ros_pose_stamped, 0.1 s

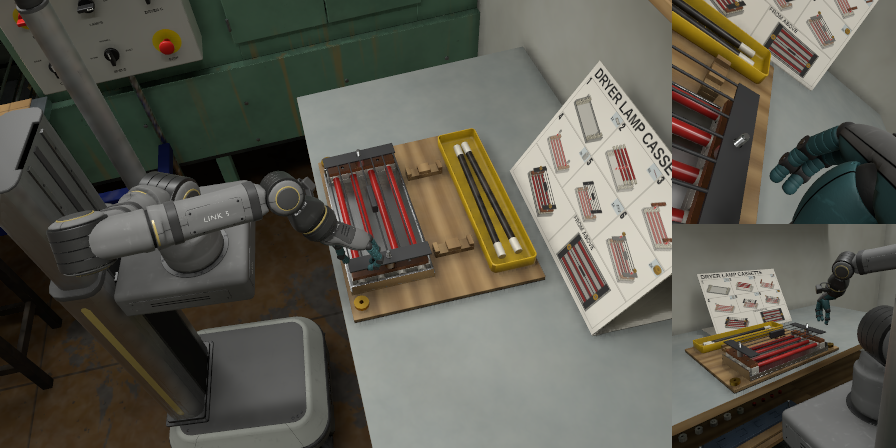R 408 -154 121, 0 1 -100, 94 -33 -1, 36, tips 13 16 104, 20 64 105, 5 65 105. Base. Camera 438 -778 1009, -6 63 -78, 99 -8 -13
pose: {position: {x: 0.4084, y: -0.1540, z: 0.1211}, orientation: {x: -0.817, y: -0.577, z: -0.002, w: 0.005}}
gripper: {position: 0.0356}
thumb: {thumb_x: 0.0126, thumb_y: 0.0161, thumb_z: 0.1042}
index: {index_x: 0.0200, index_y: 0.0637, index_z: 0.1049}
middle: {middle_x: 0.0054, middle_y: 0.0648, middle_z: 0.1046}
base: {forward: 0.0000, left: 0.0000, turn_left: 0.000}

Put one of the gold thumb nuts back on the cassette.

pose: {position: {x: 0.4008, y: -0.1838, z: 0.0670}, orientation: {x: -0.685, y: -0.728, z: 0.000, w: 0.001}}
gripper: {position: 0.0355}
thumb: {thumb_x: 0.0126, thumb_y: 0.0141, thumb_z: 0.1042}
index: {index_x: 0.0200, index_y: 0.0637, index_z: 0.1059}
middle: {middle_x: 0.0055, middle_y: 0.0638, middle_z: 0.1049}
base: {forward: 0.0001, left: -0.0002, turn_left: 0.000}
